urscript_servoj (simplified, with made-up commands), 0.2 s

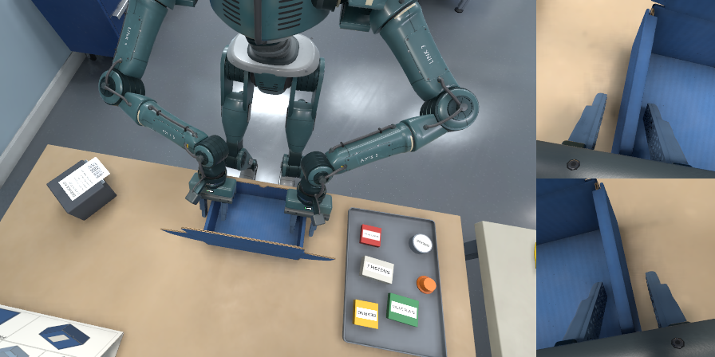R joints 48 23 -74 97 27 -82 68, 497 -65 32, 45 -1 -89, 0 -100 1, 43. L joints 60 44 -88 104 38 -67 71, 496 180 33, 45 1 -89, 1 -100 0, 41. Torso joints 417. Base. Camera 688 119 757, -41 -7 -91, -18 98 1
right: servoj([0.8420, 0.4048, -1.2856, 1.6851, 0.4745, -1.4286, 1.1914])
right: rq_move(154)
left: servoj([1.0452, 0.7678, -1.5391, 1.8224, 0.6648, -1.1696, 1.2464])
left: rq_move(160)
set_torso([0.417])
set_base([0.000, 0.000, 0.0000])

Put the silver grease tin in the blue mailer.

right: servoj([0.8587, 0.4318, -1.2560, 1.8129, 0.4980, -1.5350, 1.2197])
right: rq_move(116)
left: servoj([1.0830, 0.8230, -1.5090, 1.9611, 0.6986, -1.2701, 1.2665])
left: rq_move(80)
set_base([0.000, 0.000, -0.0001])
